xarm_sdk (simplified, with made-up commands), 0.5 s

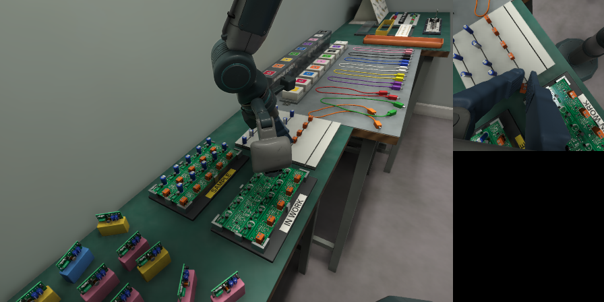R 543 53 64, -17 -49 -85, -76 62 -20, 9. Base. Camera 285 518 424, 57 -57 -59, -75 -65 -9
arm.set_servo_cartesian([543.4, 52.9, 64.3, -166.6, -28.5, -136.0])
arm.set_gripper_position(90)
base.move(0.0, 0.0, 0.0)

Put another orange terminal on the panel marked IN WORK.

arm.set_servo_cartesian([537.4, 78.1, 63.1, -179.5, -16.4, -174.3])
arm.set_gripper_position(5)
base.move(0.0, 0.2, 0.0)
